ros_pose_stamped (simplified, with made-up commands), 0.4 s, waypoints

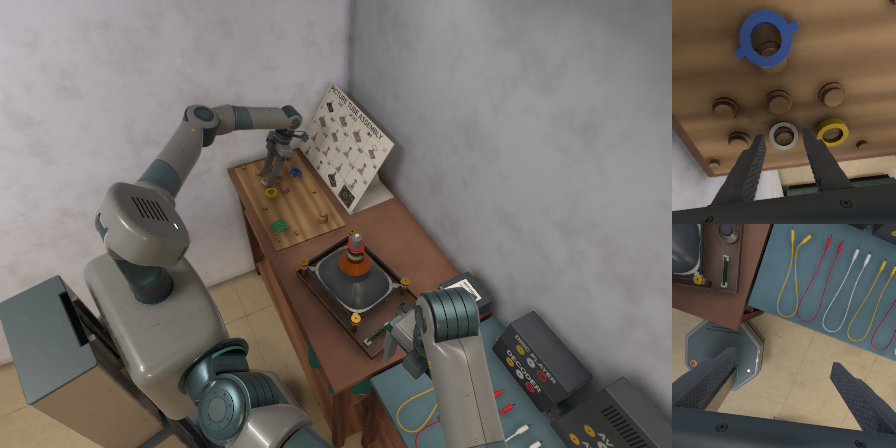R 348 -399 379, 0 0 -100, 0 -100 0, 128. L 602 559 45, -41 9 -91, -20 -98 0, 50. Base. Camera 54 -508 1144, 42 50 -76, 78 -63 2
right_pose: {position: {x: 0.3478, y: -0.3991, z: 0.3793}, orientation: {x: 1.000, y: -0.001, z: -0.001, w: 0.000}}
right_gripper: {position: 0.1280}
left_pose: {position: {x: 0.6022, y: 0.5593, z: 0.0450}, orientation: {x: -0.972, y: 0.097, z: 0.212, w: 0.023}}
left_gripper: {position: 0.0498}
base: {forward: 0.0000, left: 0.0000, turn_left: 0.000}

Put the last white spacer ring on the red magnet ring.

right_pose: {position: {x: 0.3477, y: -0.3993, z: 0.3792}, orientation: {x: 1.000, y: -0.001, z: 0.000, w: 0.000}}
left_pose: {position: {x: 0.5966, y: 0.5607, z: 0.0330}, orientation: {x: -0.972, y: 0.098, z: 0.210, w: 0.024}}
base: {forward: 0.0001, left: -0.0002, turn_left: -0.001}
